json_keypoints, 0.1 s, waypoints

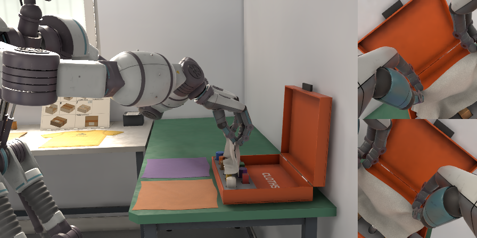R 799 104 175, 14 10 -99, 80 57 17, 0, tips 23 61 150, 30 76 153, 6 71 153. L 732 262 178, 16 5 -99, -95 -26 -17, 0, tips 23 -53 153, 30 -74 154, 5 -64 155. Camera 1138 -1027 461, -41 89 -18, 91 42 -4
{"right": {"points": [781.9, 92.8, 293.1, 790.6, 98.5, 173.2, 806.6, 109.9, 176.6], "thumb": [23.2, 60.5, 150.4], "index": [29.9, 76.2, 153.2], "middle": [5.6, 71.0, 153.4]}, "left": {"points": [712.5, 256.6, 296.1, 722.4, 259.7, 176.2, 741.4, 264.9, 179.5], "thumb": [22.9, -53.5, 153.2], "index": [30.0, -73.8, 153.7], "middle": [5.2, -63.7, 155.0]}}

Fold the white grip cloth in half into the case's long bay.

{"right": {"points": [800.3, 100.6, 268.6, 810.4, 107.9, 148.9, 826.4, 119.3, 152.6], "thumb": [22.5, 63.7, 149.2], "index": [29.8, 74.2, 152.6], "middle": [6.0, 69.6, 152.9]}, "left": {"points": [729.9, 266.5, 272.4, 741.4, 269.6, 152.5, 760.4, 274.8, 156.2], "thumb": [22.3, -64.4, 149.4], "index": [29.8, -69.8, 152.9], "middle": [6.0, -58.0, 152.2]}}
